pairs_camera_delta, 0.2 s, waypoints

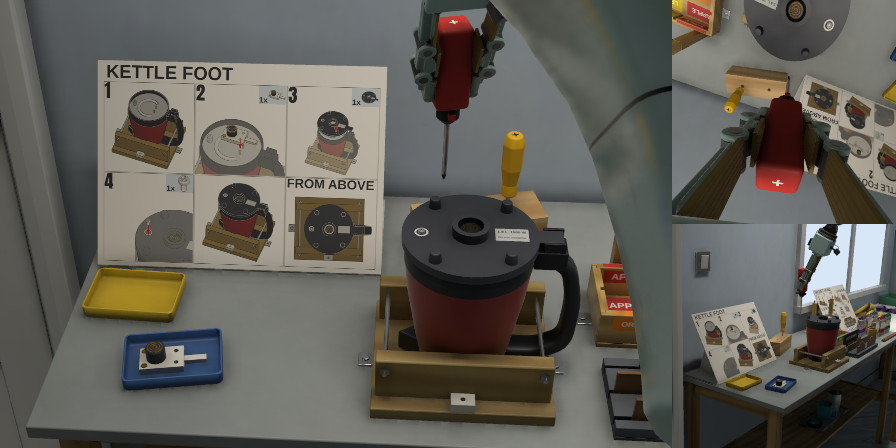R 137 -176 1303, -5 50 86, -99 12 -12, 41. Camera 1007, -1 -80 -59

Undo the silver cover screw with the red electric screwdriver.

position x=-14 y=+1 z=-48 rotation rx=+0.1 ry=+0.1 rz=-0.1 grip=-10
